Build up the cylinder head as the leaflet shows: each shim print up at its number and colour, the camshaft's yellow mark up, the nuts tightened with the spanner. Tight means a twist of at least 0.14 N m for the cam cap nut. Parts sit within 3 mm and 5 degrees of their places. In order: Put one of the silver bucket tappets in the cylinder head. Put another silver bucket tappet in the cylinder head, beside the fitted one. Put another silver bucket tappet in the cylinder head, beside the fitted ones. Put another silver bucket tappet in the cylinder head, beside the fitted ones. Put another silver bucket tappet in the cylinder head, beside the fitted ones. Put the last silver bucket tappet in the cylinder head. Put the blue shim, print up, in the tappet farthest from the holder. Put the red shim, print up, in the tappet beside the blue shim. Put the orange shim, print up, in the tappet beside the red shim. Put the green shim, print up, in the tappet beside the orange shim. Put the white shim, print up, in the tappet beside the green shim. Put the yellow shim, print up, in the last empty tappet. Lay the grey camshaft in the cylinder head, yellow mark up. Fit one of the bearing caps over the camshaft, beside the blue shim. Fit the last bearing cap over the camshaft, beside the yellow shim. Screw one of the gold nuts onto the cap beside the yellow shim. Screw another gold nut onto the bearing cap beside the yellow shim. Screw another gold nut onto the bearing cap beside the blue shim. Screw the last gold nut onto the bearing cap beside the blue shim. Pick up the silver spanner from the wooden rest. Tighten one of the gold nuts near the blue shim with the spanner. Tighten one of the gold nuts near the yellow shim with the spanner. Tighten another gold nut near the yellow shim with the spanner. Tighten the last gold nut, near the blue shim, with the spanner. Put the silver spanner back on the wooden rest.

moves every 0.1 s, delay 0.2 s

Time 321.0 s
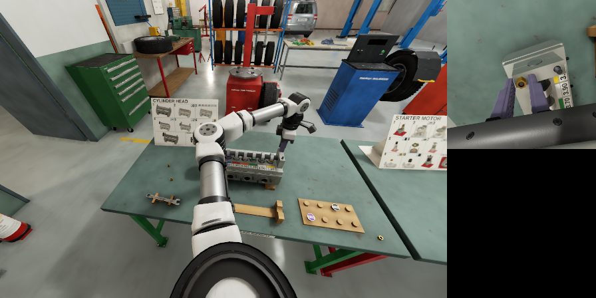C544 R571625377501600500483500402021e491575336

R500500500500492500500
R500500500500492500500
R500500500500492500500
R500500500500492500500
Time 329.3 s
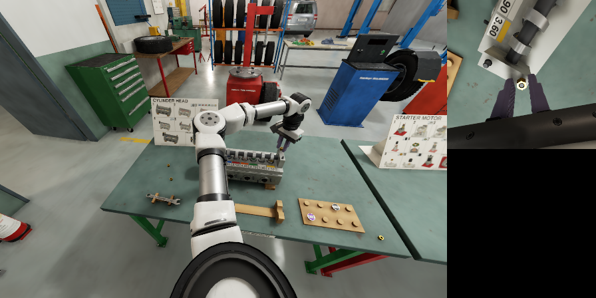C544 R571625377499600500425499566021e491564334

R500499500499441500500
R500499500500440501500
R500500500500440501500
R500500500500440500500
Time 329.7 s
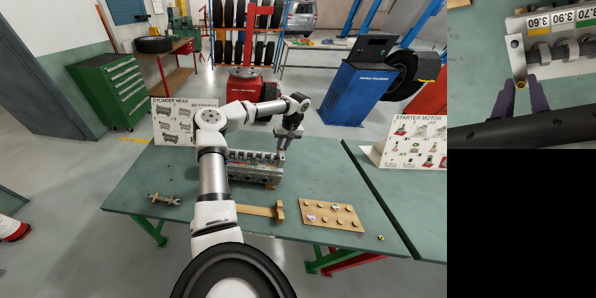C544 R571625377500600499400500497021e491562334

R500500500500440500500
R500500500500440500500e501494499
R500500500500440500500
R500500500500440500500
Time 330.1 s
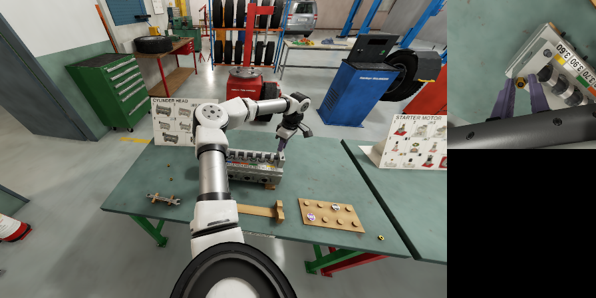C544 R571624377500600499437499422021e492558333

R500499500500444500500
R500500500499465500500
R500500500499486500500
hold
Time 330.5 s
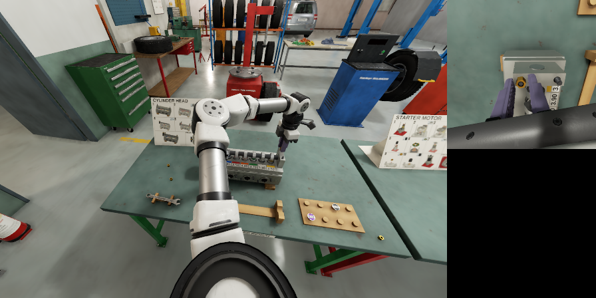C544 R572625377501600500517500401021e492555332

hold
R500500500500501500479
hold
hold
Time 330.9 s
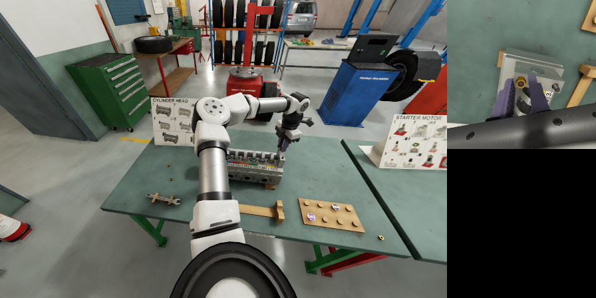C544 R571625377501600499529499404021e492554332

hold
hold
hold
R500500500500504500500
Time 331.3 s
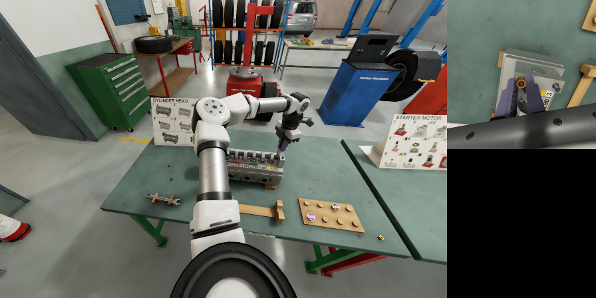C544 R571625377501600499528499404014e492554332

R500500500500524500500
R500500500500546500500
R500500499500557500500
R500500499500559500500
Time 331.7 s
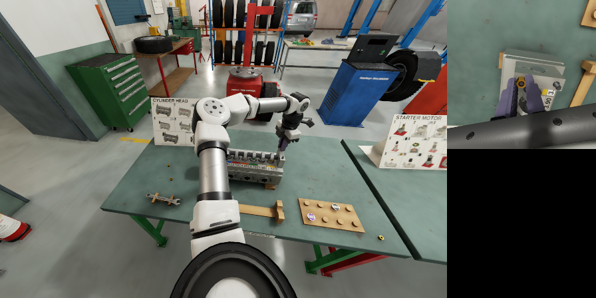C544 R571625377501600499506499400013e492556333

R500500499500560500500
R500500499500560499500
R500500499500560499500
R500500499500560500500
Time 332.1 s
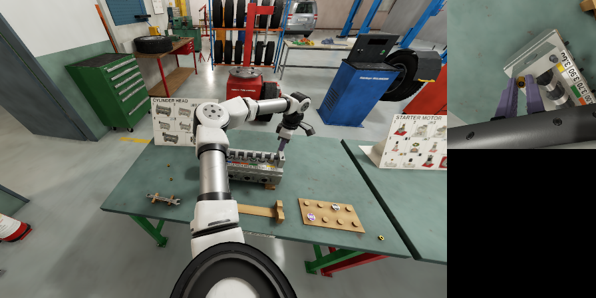C544 R571625377500600499429499430013e492559334

R499500499500560500500
R499500499500560500500
R499500500500559500500
R499500500500559500500
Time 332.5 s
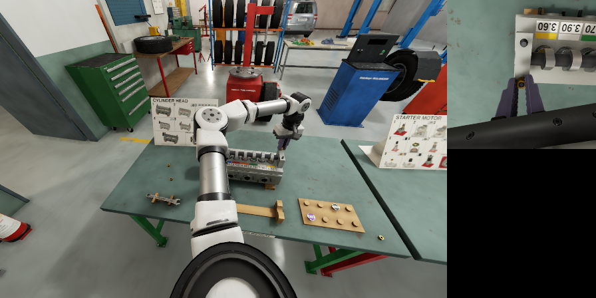C544 R572625377499600499400499498012e492562334

R499500500500560500500
R499500500500560500500
R500500499500560500500
R500500499500560500500
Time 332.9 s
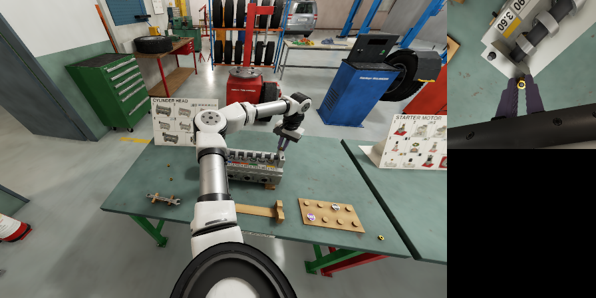C544 R571625377499600500433499574012e491564335

R500500499500560499500
R500500499499560500500
R500500499500560500500
R500500499500560500500
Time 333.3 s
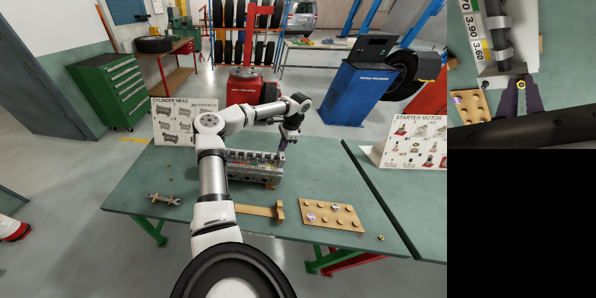C544 R571625377500600501523499597012e490567335

R500500499500560500500
R500500499499560500500
R500500499499559500500
R500500499500559500500
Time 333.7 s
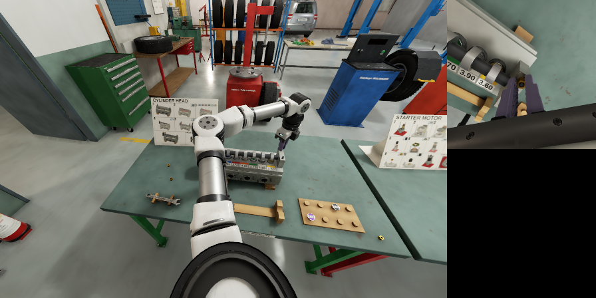C544 R571625377500600501584499555012e490568335

R500500499500560500500
R500500499500560500500
R500501499500560500500
R499501499500556500500
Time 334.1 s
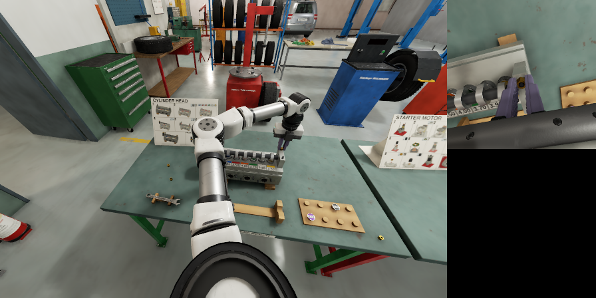C544 R572625377501600501596499473012e490570335

R499500499500536500500
R499500499500514500500
hold
hold
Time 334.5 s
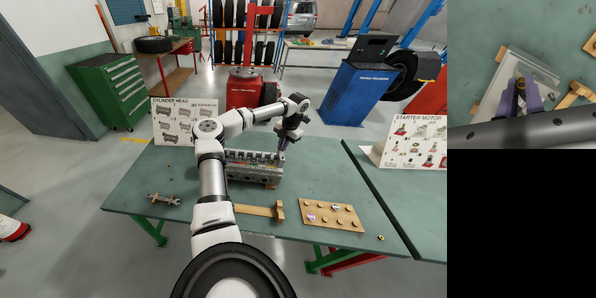C544 R572625377501600500552499414012e490571335

R499500499500500500510
R499500499500500500509
hold
hold
R501500499499495500500
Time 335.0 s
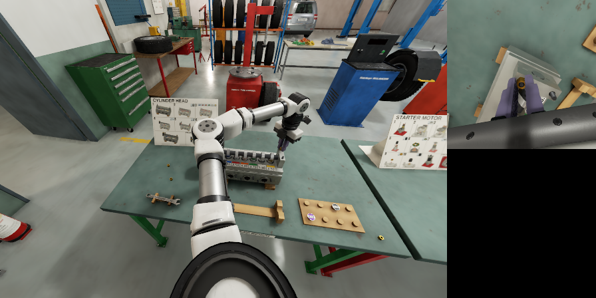C544 R572625377501600500551500414013e490571335

R501500500499476500500
R500500500500454501500
R500500500500443501500
R500500500500441500500
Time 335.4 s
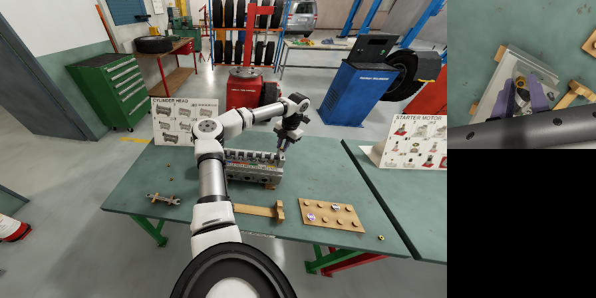C544 R571625377501600500569499428021e490571335

R500500500500440500500
R500500500500440500500e500499500
R500500500500440500500
R500500500500440500500
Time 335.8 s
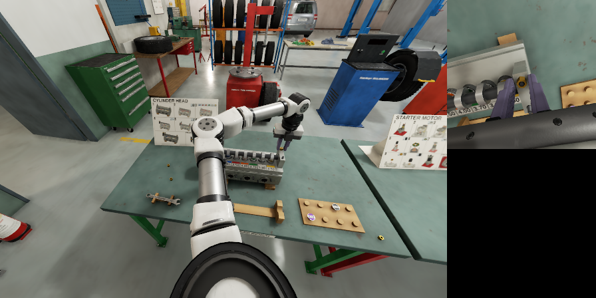C544 R571625377501600501600499505021e490569335

R500500500500440500500
R500500500500440500500
R500500500499440500500
R500500500499440500500
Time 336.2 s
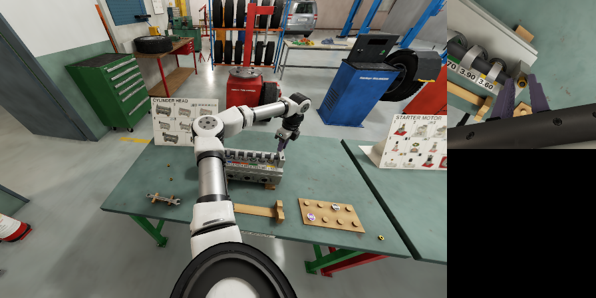C544 R571625377500600501569499572021e490568335

R500500500500441501500
R500500500500441501500
R500500500500440500500
R499500500500440500500
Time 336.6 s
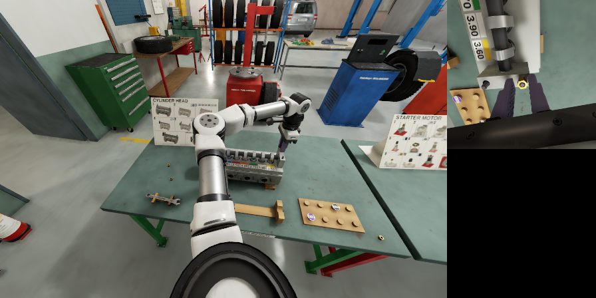C544 R571625377499600500491499600021e491566335

R499500500500440500500e500498500
R500500500500440500500
R500500500500440500500
R500500500500440501500
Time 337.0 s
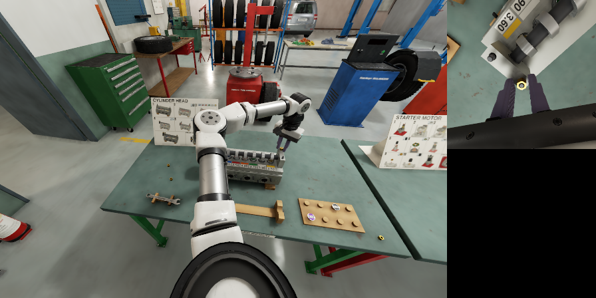C544 R571625377499600500413500549021e491564335

R500500500500440501500
R500499501500441500500
R500499500500441500500
R500500500500440500500
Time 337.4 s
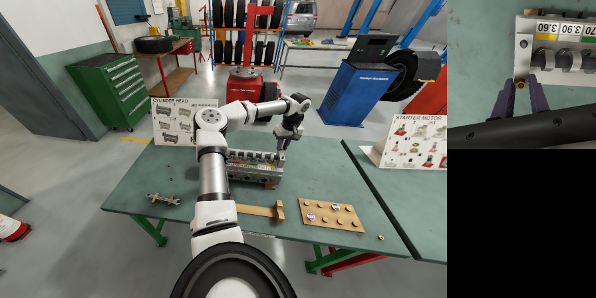C544 R571625377499600499406499465021e492561334

R500500500500440500500
R500500500500440500500
R500500500499440500500
R500500500499444500500
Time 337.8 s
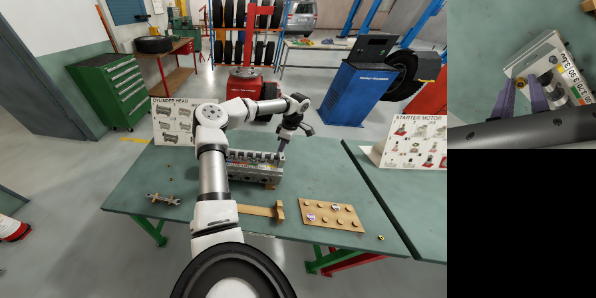C544 R571625377501600500465500406021e492557333

R500500500500464500500
hold
R500500500500498500500
hold
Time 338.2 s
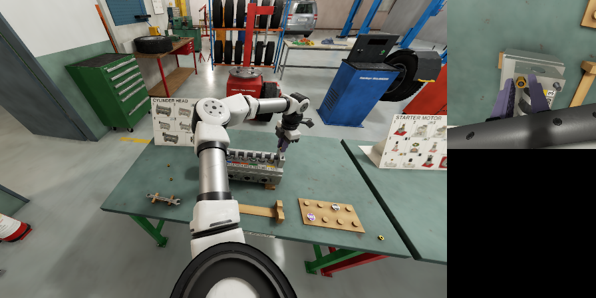C544 R571625377501600500528500404021e492554332

R500500500500500500479
hold
hold
hold
hold
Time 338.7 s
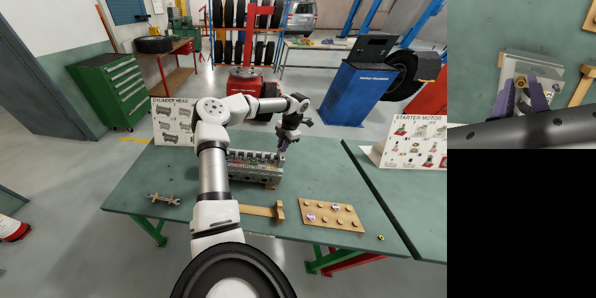C544 R571625377501600500529500404014e492554332

hold
R500500500500504500500
R500500500500523500500
R500500500500544500500
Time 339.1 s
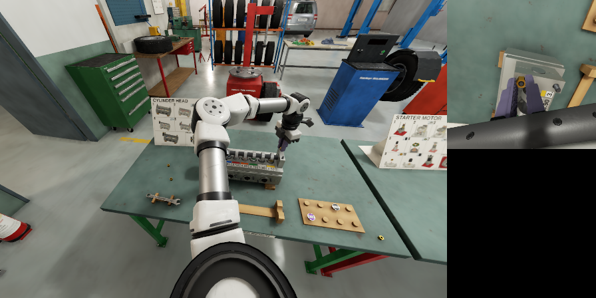C544 R571625377501600500528500404013e492554332

R500500499500556500500
R500500499500558500500
R500501499500558500500
R500501499500557500500
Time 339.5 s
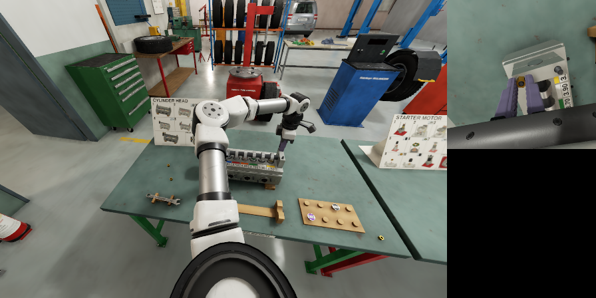C544 R571625377501600500466500406013e492557333

R500501499500557500500
R500501499500558500500
R499501499500558500500
R499501499500558500500
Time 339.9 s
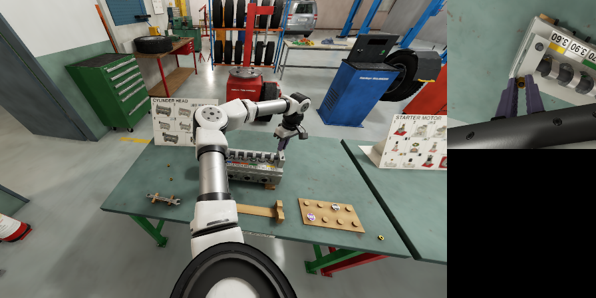C544 R572625377500600500408500461013e492560334

R499501499500558500500
R499501499500558500500
R499501499500557500500
R499501499500557500500
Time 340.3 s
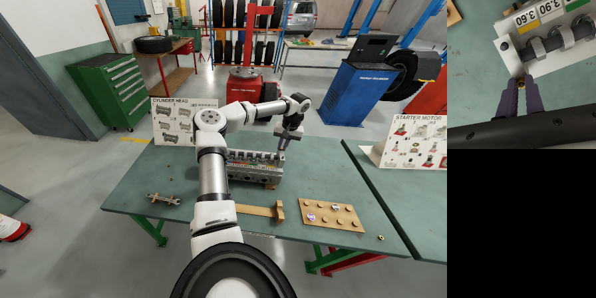C544 R572625377500600500409500542012e491563334

R499501499500558501500
R499501499500558501500
R499501499499558500500
R499501499499558500500
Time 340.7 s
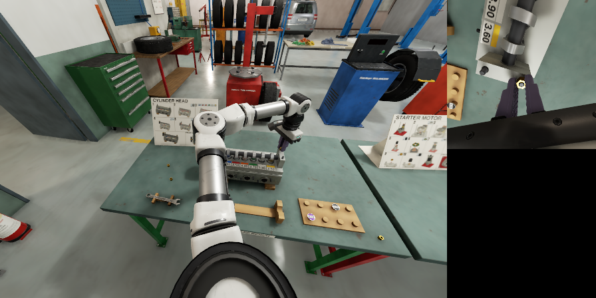C544 R571625377499600501470499595012e491565335

R499501499500558500500
R500501499500558500500
R500501499500558500500
R500501499500557500500
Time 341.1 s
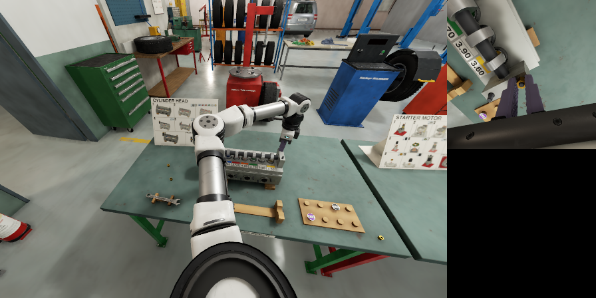C544 R571625377500600501550499586012e490567335

R499501499500557500500
R499501499500558500500
R500501499500558500500
R500501499500558500500
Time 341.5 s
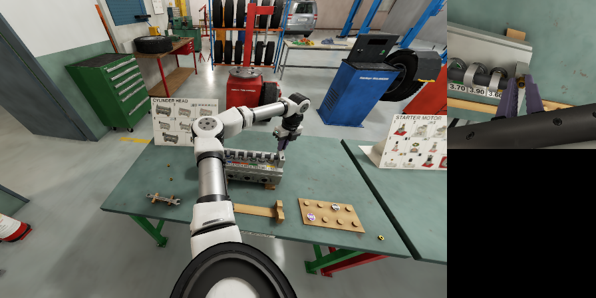C544 R571625377501600501598499521012e490569335

R500501499500558500500
R500501499500554500500
R499501499500535500500
hold
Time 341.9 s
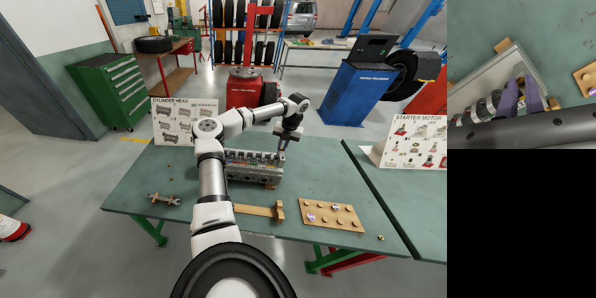C544 R572625377501600500582499442012e490571335

hold
hold
R500501499500500501510
R500501499500500501509
hold
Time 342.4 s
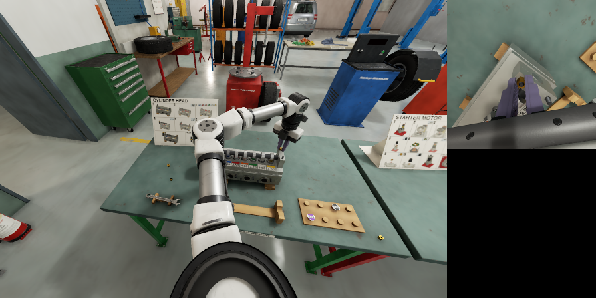C544 R572625377501600500568499426012e490571335

hold
hold
hold
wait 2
R501493498500499500500
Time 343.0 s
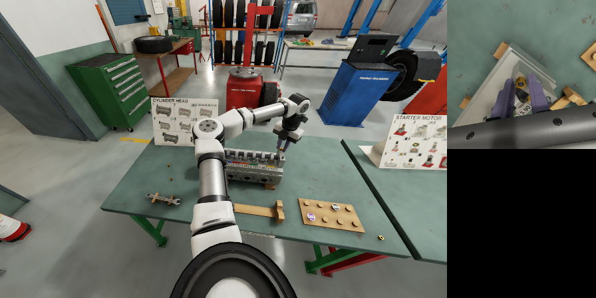C544 R572625377501600500568500426021e490571335

R504486496500496500511
R513483489500491500500
R522486480500485500500
R530495472500478500500
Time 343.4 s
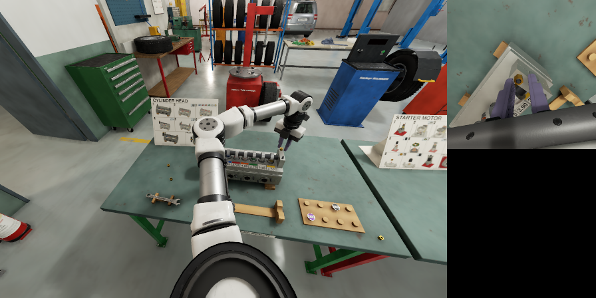C544 R574621375501600500572500431021e492569335

R536505467500474500500
R539513465500472500500
R539517465500471500500
R539520465499471500500e529510501
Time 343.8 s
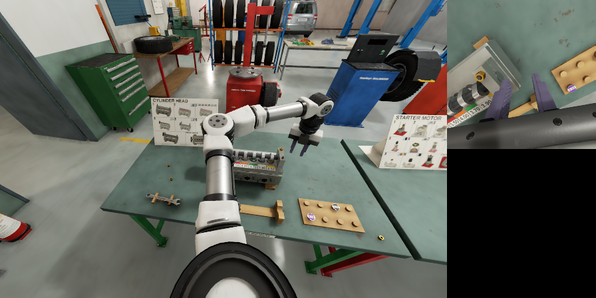C544 R588622362501600501592500460032e500567336

R539520464499472500500e531511500
R539520464500472500500
R538519464500471500500
R538520465500471500500
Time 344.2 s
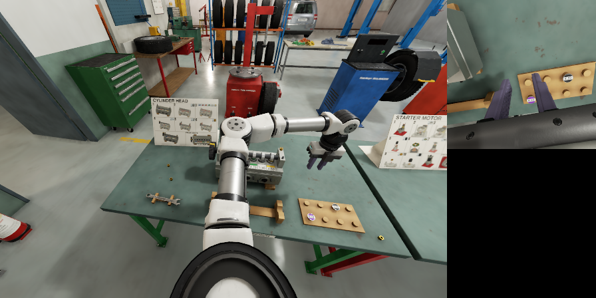C544 R604630347500600500600500500032e513571336

R539519465500472500500
R539519465500472500500
R539519465500472499500
R538520465501471499500
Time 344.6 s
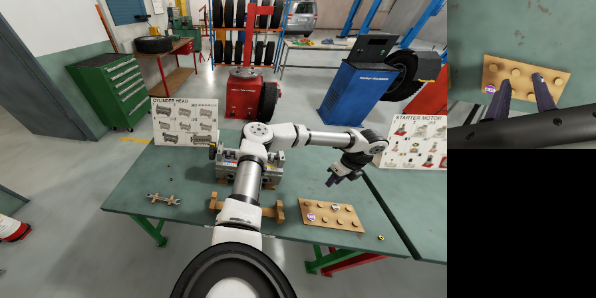C544 R618637334500600500594500535032e525573334

R538520465501471500500
R539519464500472500500
R539519464500472500500
R539519465500472499500
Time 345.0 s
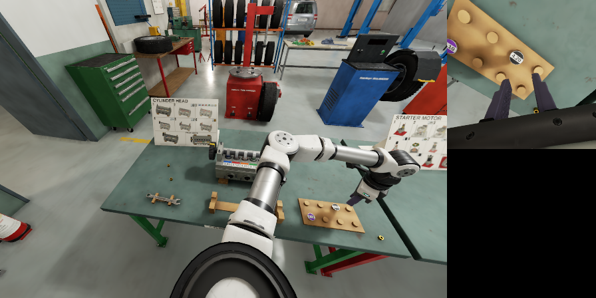C544 R634645319500600501572500570032e541577328

R539519465500472499500
R537520467500473500500
R533520470501476500500
R525518477501481499500
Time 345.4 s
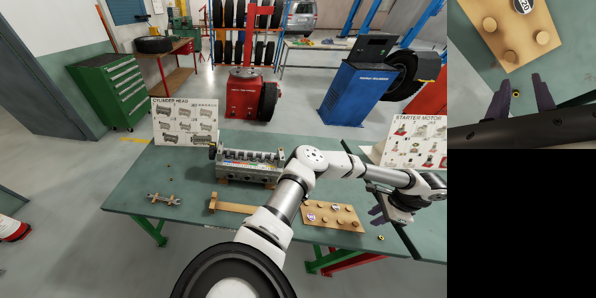C544 R650654304500600500538500592032e559582318

R517515484500487499500
R509508493500494499500
hold
hold
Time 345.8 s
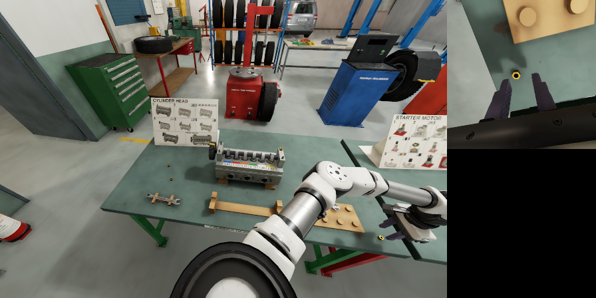C544 R659661295499600500514500599032e570587307

R500500500500500500500
R500500500
R500501500500499500494
R499502499500493500500
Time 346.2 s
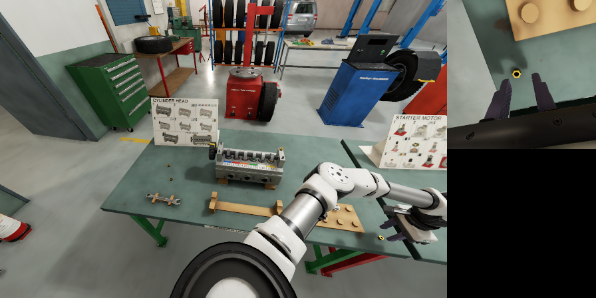C544 R660661295500600501514499599032e571587306

R498505498500486500500
R498509497499481499500
R498512496499479499500
R498513497500483500500
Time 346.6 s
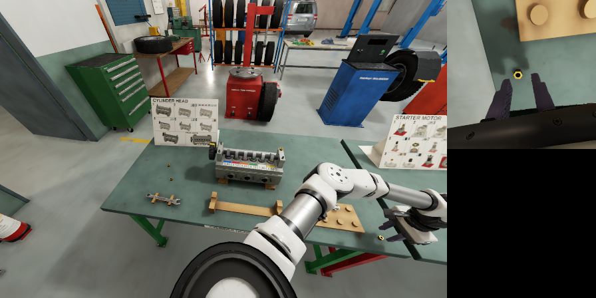C544 R659662294500600501501499600026e571588306

R499513498500489500500
R500511499
R500509500500498500500
hold
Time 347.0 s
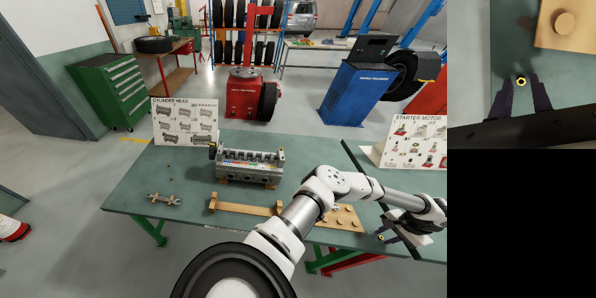C544 R659668293500600500479500598026e570591306

hold
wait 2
R500500500500500500474
hold
hold
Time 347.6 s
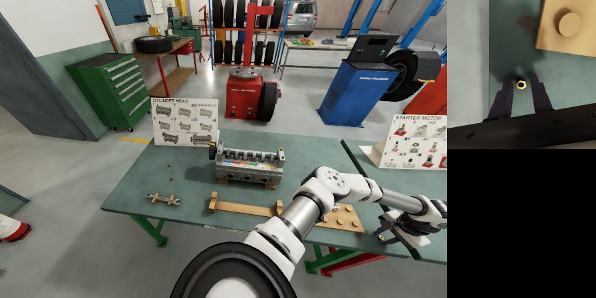C544 R659669293500600500478500598026e570591306

hold
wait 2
R500499500
R500493500
R499485501
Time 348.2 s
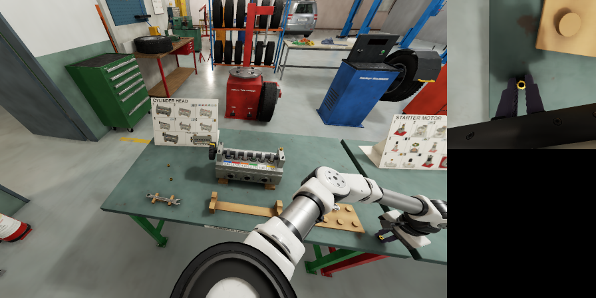C544 R659669293500600500478500598012e570591306

R495476504500496500500
R489471508500490500500
R479471516500481500500e479487523
R470474523499473500500
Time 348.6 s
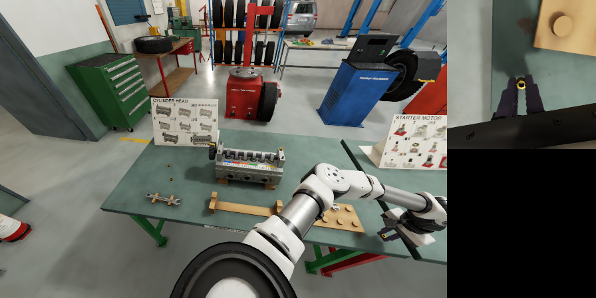C544 R658664294500600500476500597012e569588308

R463477528499467500500
R460479531500464501500
R459481532500462501500
R459481532499462501500
